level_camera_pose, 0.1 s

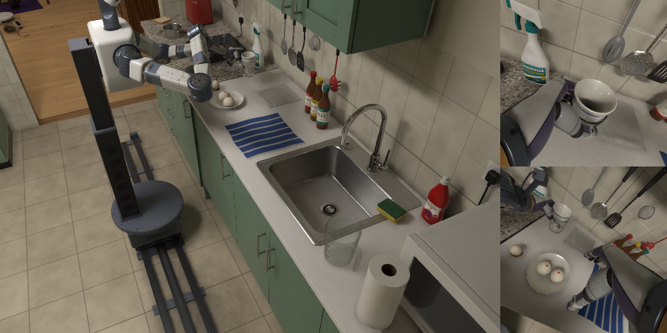R -180 929 1881, -4 100 6, 89 1 45, 96, tips 15 -12 123, 21 106 124, 4 106 125, -13 107 122, -28 104 102. L -35 1050 2134, 63 62 -47, -60 0 -80, 69, tips 15 -3 125, 20 -87 125, 4 -87 126, -13 -82 121, -27 -88 110. Base. Camera 2106, -1 65 76, 100 2 0
R455732720496600506589501545096t500500500i500500500m500500500r500500500l500500500 L491762784563562453440500420069t500500500i500500500m500500500r500500500l500500500 B500500500

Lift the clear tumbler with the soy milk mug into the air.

R454732726494599511588500547096 L480760776561562450436500423054t502468497i501518499m500511499r500504499l500499500
